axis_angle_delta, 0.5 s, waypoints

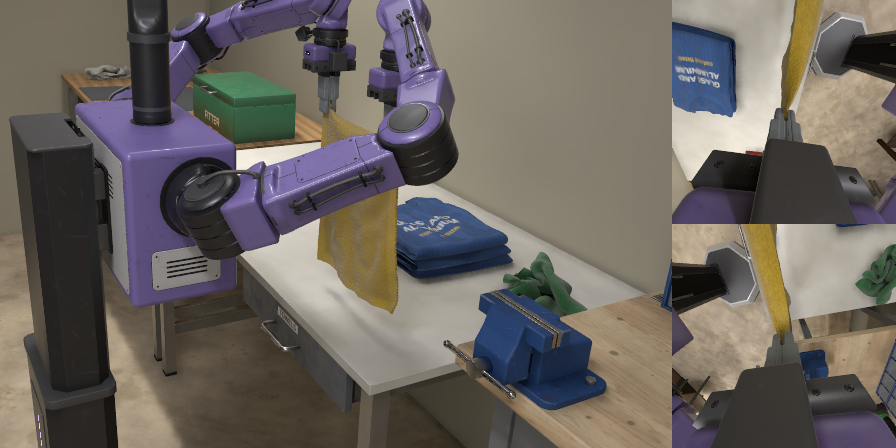R 444 -113 1198, 0 0 -100, 100 -1 0, 4. L 447 135 1202, 0 0 -100, -100 2 0, 4. Base. Camera -289 -1175 1546, 47 80 -37, 87 -49 5

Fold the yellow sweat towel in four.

right position: 0.0 0.0 0.0; gripper: 0.6
left position: 0.0 0.0 0.0; rotation: 0.10 0.27 -0.96 0.1; gripper: 0.0
base: 0.0 0.0 0.0
